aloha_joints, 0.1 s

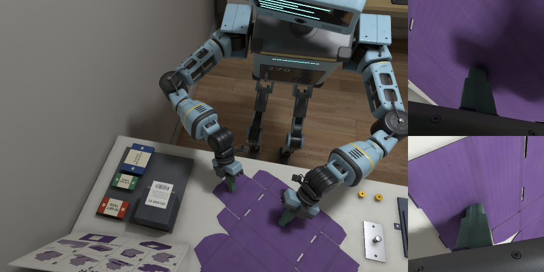R joints 107 40 -82 95 -113 62 -90, 633 -151 838, 43 28 -86, 43 77 47, 0. L joints 111 19 -86 67 -105 50 -126, 717 41 839, 46 -39 -80, 5 91 -42, 0. Torso joints 348. Base. Camera 1036 -83 1812, -52 -19 -83, -24 97 -7
[1.940, 0.325, -1.502, 1.162, -1.831, 0.875, -2.207, 0.00, 1.876, 0.697, -1.427, 1.664, -1.968, 1.079, -1.570, 0.00, 0.348, 0.000, 0.000, 0.000]

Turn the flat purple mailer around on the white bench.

[1.941, 0.346, -1.535, 1.279, -1.921, 0.896, -2.024, 0.00, 1.866, 0.747, -1.431, 1.701, -1.940, 1.075, -1.631, 0.00, 0.348, 0.000, 0.000, 0.000]
